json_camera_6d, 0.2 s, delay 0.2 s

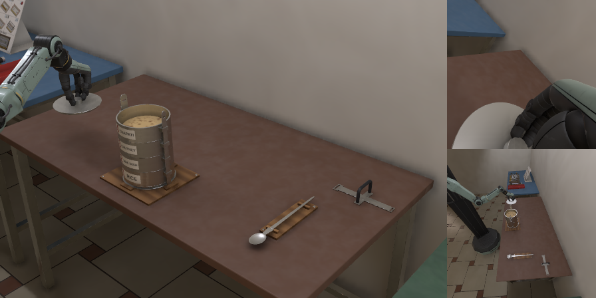R -505 -178 1993, 2 86 50, 37 -47 80, 26, tips 19 31 149, 30 76 150, 8 77 150, -13 51 67. Base. Camera 999, -2 -87 -49
{"arm": {"position": [-0.505, -0.178, 1.993], "rotation": [-0.930, -0.165, 0.327, 0.366, -0.474, 0.801], "gripper": 0.026, "thumb": [0.019, 0.031, 0.149], "index": [0.030, 0.076, 0.150], "middle": [0.008, 0.077, 0.150], "ring": [-0.013, 0.051, 0.067]}, "base": [0.000, 0.000, 0.000]}

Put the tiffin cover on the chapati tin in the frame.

{"arm": {"position": [-0.440, -0.218, 1.893], "rotation": [-0.904, -0.195, 0.380, 0.427, -0.449, 0.785], "gripper": 0.012, "thumb": [0.020, 0.042, 0.146], "index": [0.030, 0.071, 0.149], "middle": [0.008, 0.072, 0.148], "ring": [-0.013, 0.051, 0.068]}, "base": [0.000, 0.000, 0.000]}
